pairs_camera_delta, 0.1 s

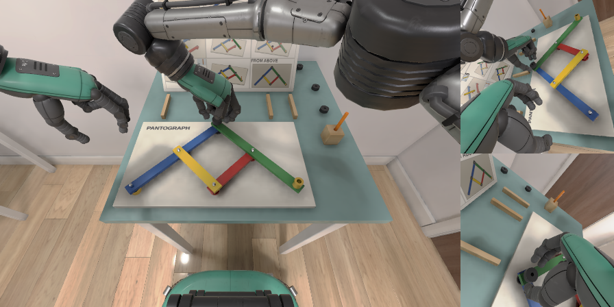R -32 -93 452, 0 55 83, 100 7 -5, 34, tips 15 21 124, 23 70 125, 6 70 125, -10 41 57, -22 41 51. L -235 -42 340, 0 57 82, -87 40 -28, 50, tips 15 -14 124, 24 -80 125, 6 -80 126, -10 -40 66, -21 -39 59. Base. Head 0 40. Camera 388, 0 -57 -82

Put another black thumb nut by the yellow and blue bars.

R: position x=+13 y=-5 z=-21 rotation rx=-0.1 ry=-5.1 rz=-7.4 grip=+16 thumb thumb_x=+0 thumb_y=-8 thumb_z=+0 index index_x=+0 index_y=+9 index_z=+1 middle middle_x=+0 middle_y=+9 middle_z=+1 ring ring_x=+0 ring_y=+0 ring_z=+4 little little_x=+1 little_y=-2 little_z=+5 | L: position x=+0 y=+0 z=+0 grip=-1 thumb thumb_x=+0 thumb_y=+0 thumb_z=+0 index index_x=+0 index_y=+0 index_z=+0 middle middle_x=+0 middle_y=+0 middle_z=+0 ring ring_x=+0 ring_y=+0 ring_z=+0 little little_x=+0 little_y=+0 little_z=+0 | base forward=+0 left=+0 turn_left=+0.0
